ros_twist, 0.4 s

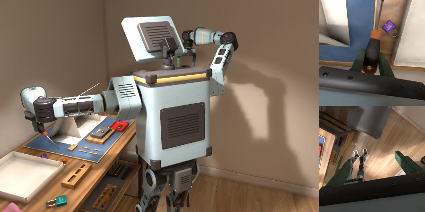R 434 -363 1260, 0 0 -100, 0 -100 0, 110. L 353 631 1007, 1 -1 -100, -62 78 -2, 33. Base. Camera -1089 600 1728, 82 -41 -40, -43 -90 3

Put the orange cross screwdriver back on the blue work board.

right_twist: {linear: {x: 0.000, y: 0.000, z: 0.000}, angular: {x: 0.00, y: 0.00, z: 0.00}}
right_gripper: {position: 0.110}
left_twist: {linear: {x: 0.112, y: -0.025, z: -0.067}, angular: {x: 0.04, y: 0.01, z: 0.00}}
left_gripper: {position: 0.001}
cmd_vel: {linear: {x: 0.000, y: 0.000}, angular: {z: 0.000}}
